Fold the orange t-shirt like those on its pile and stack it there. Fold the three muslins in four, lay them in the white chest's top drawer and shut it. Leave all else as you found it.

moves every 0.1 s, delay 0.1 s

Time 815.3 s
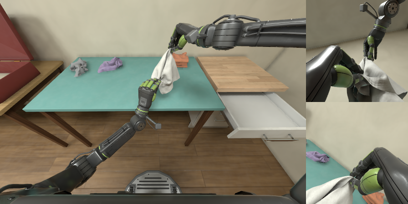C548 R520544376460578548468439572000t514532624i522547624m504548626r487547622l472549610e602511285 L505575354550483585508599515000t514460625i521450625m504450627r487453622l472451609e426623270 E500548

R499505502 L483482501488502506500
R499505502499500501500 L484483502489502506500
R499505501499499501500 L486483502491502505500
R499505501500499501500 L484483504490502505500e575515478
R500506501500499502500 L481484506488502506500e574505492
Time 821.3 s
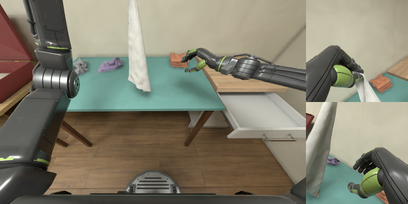C548 R539563368439568541467431565033t515523624i521571626m504570625r488571621l473573609e621536275 L482496377555571544473565429000t515459625i521449626m504450627r487453622l472451609e428549315 E500548

R502502495 L499495500
hold
hold
hold
L499498498499500500500
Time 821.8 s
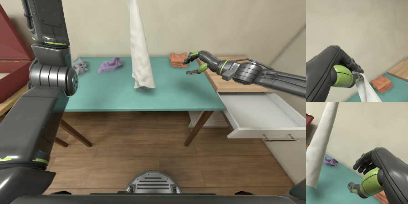C548 R540564367439566543468429563033t515523624i521571626m504570625r488571621l473573609e624541273 L482495377556571544474565429000t515459625i521449626m504450627r487453622l472451609e428546315 E500548

hold
hold
hold
hold
hold
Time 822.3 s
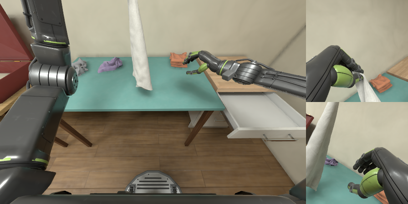C548 R540564367439566543468429563033t515523624i521571626m504570625r488571621l473573609e624541273 L482494377555571543473564428000t515459625i521449626m504450627r487453622l472451609e428545315 E500548

hold
hold
hold
hold
hold
